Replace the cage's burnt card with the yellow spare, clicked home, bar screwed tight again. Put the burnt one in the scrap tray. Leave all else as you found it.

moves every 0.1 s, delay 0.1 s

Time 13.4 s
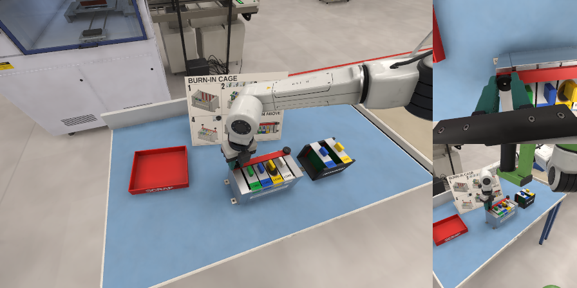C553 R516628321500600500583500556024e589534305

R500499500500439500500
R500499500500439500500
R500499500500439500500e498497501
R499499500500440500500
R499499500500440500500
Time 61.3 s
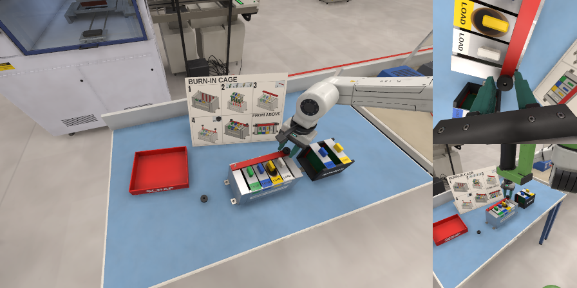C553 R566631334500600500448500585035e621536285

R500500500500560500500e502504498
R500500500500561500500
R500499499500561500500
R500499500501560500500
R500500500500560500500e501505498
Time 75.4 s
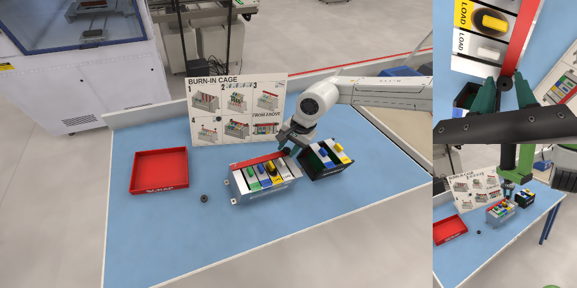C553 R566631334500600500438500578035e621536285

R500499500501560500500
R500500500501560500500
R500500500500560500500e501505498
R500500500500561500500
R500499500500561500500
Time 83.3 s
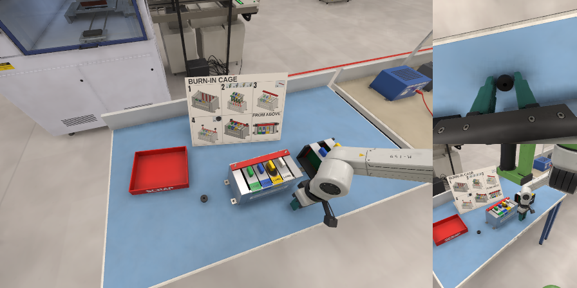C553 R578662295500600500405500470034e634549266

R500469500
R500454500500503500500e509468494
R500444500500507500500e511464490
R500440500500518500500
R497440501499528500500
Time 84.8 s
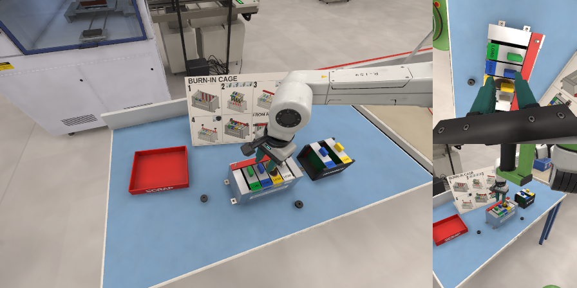C553 R536617314500600499443500582034e614533291

R462514517500522500500
R476526511500514500500
R490529505501507501500
R497526501
R500521499
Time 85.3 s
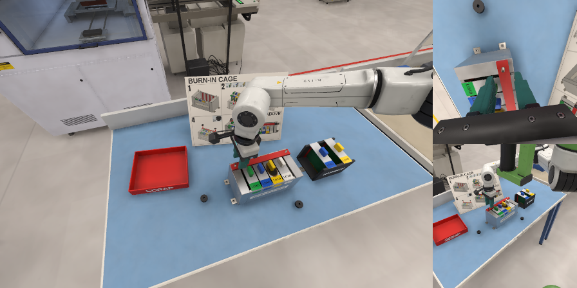C553 R522629320500600500469500595034e597543300

R500516500500500500500
R500509500
hold
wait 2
R501499500500500500476
hold
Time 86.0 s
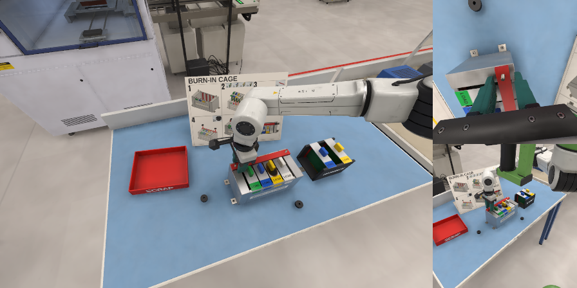C553 R521633320500600500469500595034e596546300

hold
hold
hold
hold
R500496500
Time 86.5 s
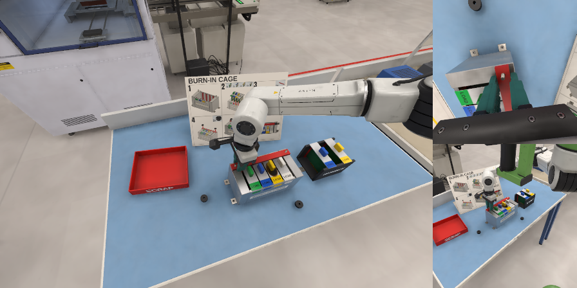C553 R522633320500600500469500595022e596546300

R500489500
R500482500
R500478499
R502476494
R504473487
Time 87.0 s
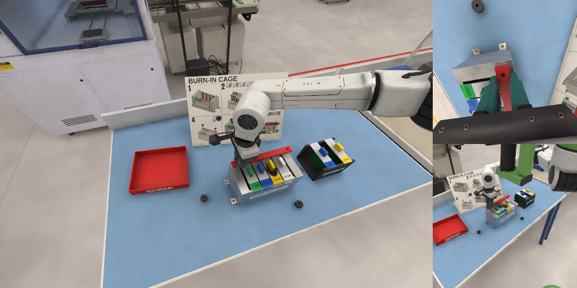C553 R522625320500600500470500595021e598540300

R508478473e515488493
R513488458e520494489
R516496447e522497487
R518499442500500499500e521499487
R519501441
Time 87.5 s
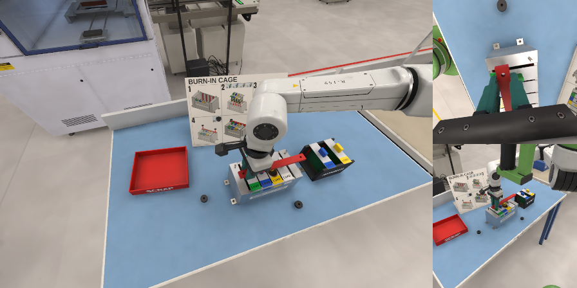C553 R528619300499600500470500595021e608537294

R518503441
R516511448
R512524459
R508538474
R504551487
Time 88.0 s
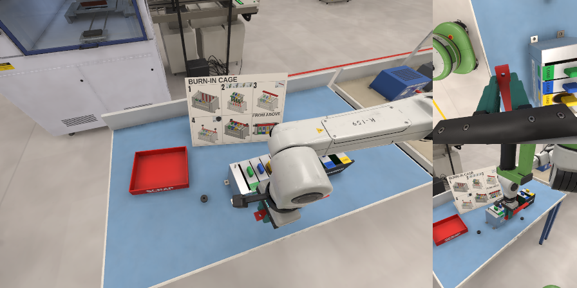C553 R536627274500600500469500595021e613545290

R502557496e496538492
R500557499
R500549499
R500537500
R501526500
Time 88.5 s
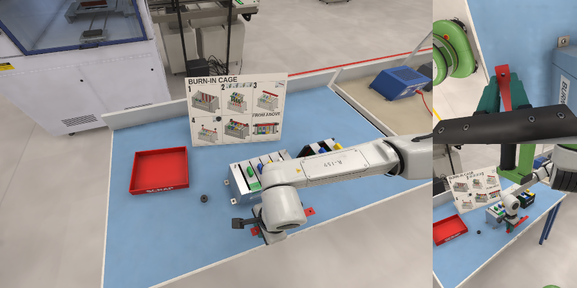C553 R537655272500600500470500595021e610562286

R501519500
R500512500
hold
hold
R500500500500500500510
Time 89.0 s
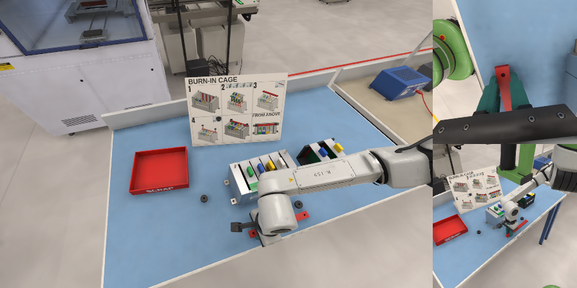C553 R537662272500600500470500595021e609565285

R500500500501500500509
hold
R500500500500500500500
hold
hold
R500497500
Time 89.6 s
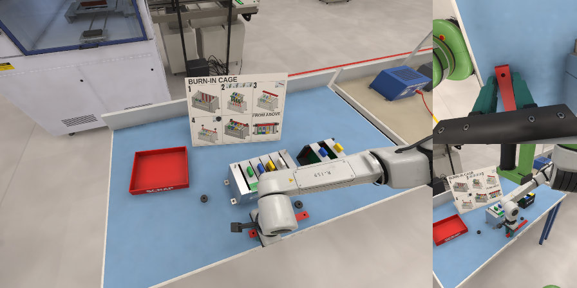C553 R537662272500600500470500595030e609565285

R500485500
R500471500500499500500e506485503
R500457500500495500500e507474507
R500448500500488500500e504463512
R500443500500476500500e499450517
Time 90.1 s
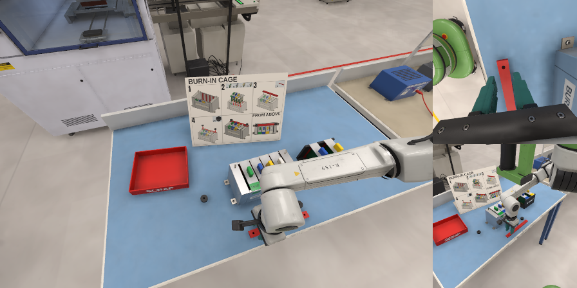C553 R537648272500600500464500593030e611554289

R501443503500466500500e495440518
R503449511500464500500e496437512
R506459521499466499500e501441504
R510474535499465499500e504450498
R513487547500464500500
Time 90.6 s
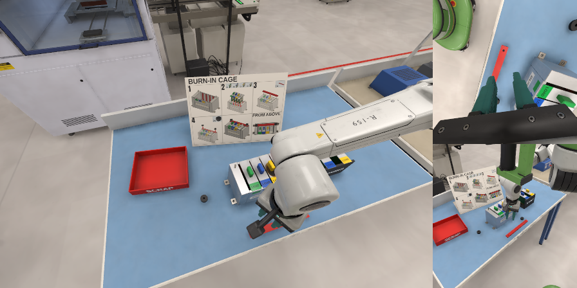C553 R538623277500600500422500563030e611528294

R515495553500463501500
R515500554499462500500
R516499555500461500500
R515501554500462500500
R513509544501471500500
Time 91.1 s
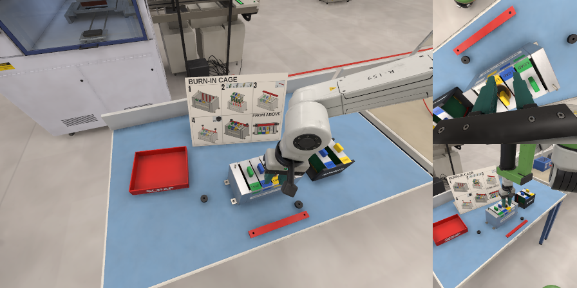C553 R546620307500600499400500492030e613516291

R509518532501482500500
R505523517500492500500
R502524506
R500520500
R500516499501500500500
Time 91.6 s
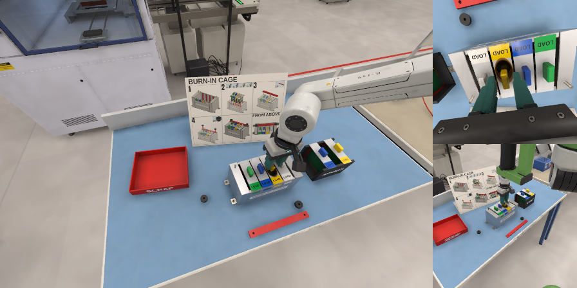C553 R550630319500600499405500470030e611525293

R500509500
hold
hold
R500499499500500500470
hold
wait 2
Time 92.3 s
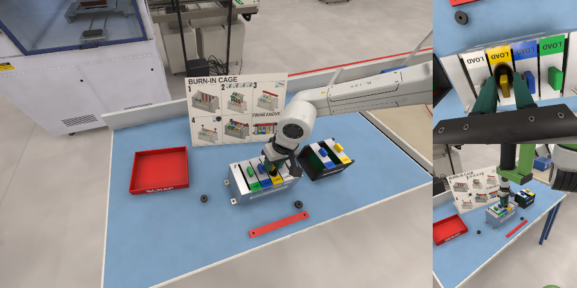C553 R550634319500600500405500470030e611526293

hold
hold
hold
hold
R500499500
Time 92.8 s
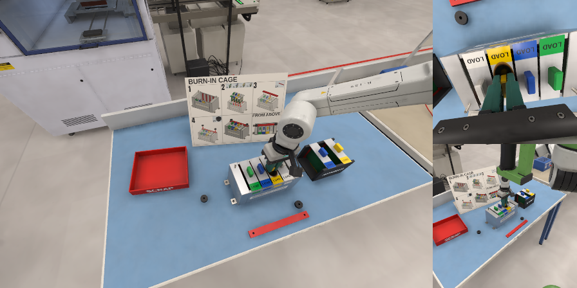C553 R550634319500600500405500470011e611526293

R500490500
R500480500
R499471500
R499466500
R499462500
R500450500
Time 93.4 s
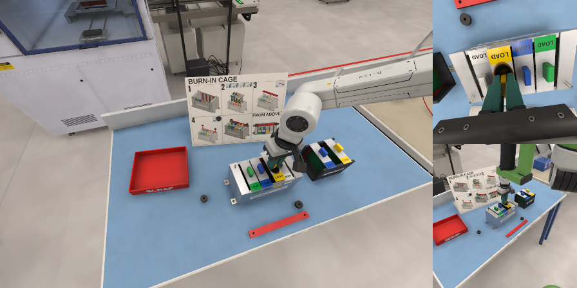C553 R550626318500600500405500470011e612520292

R500445500
R499447500
R490463499499504502500
R477473498499509504500
R459486496499516507500
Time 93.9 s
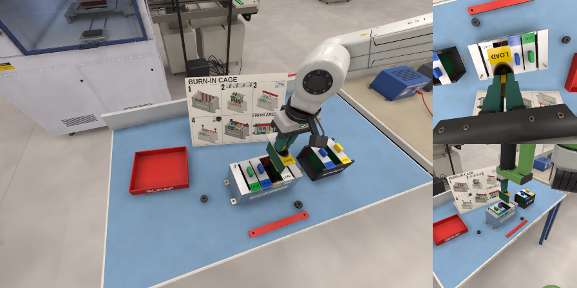C553 R546600319498600500404498474011e614503287

R444496496499522509500
R435503496499526511500
R433503497500527512500
R433503497502527513500
R433504497503527512500
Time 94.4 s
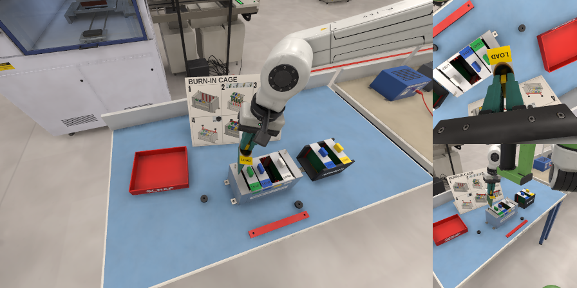C553 R515598317480598503403480516011e598507298

R434504498505527512500
R436504499506526511500e450503519
R441508500507525511500e450511517
R445513502509525512500e449518515
R448520504511525512500
